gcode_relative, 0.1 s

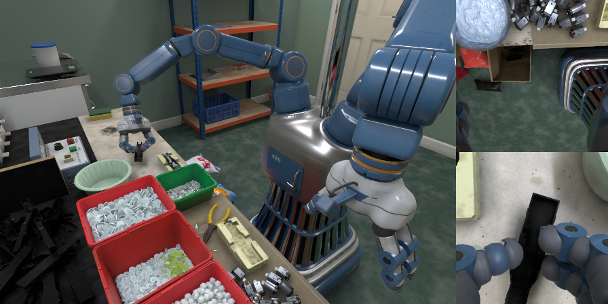R 623 -266 46, 14 50 -86, 99 -9 11, 13, tips 0 -19 108, 15 14 108, -15 19 110. L 500 439 208, 0 0 -100, 0 -100 0, 115, tips 0 72 116, 15 -71 117, -15 -71 117. Camera 795 560 510, -47 -71 -52, -83 55 -1

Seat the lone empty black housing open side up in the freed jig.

T1 G91 G1 X0.0 Y0.0 Z0.0 A0.0 B0.0 C0.0 S9.1
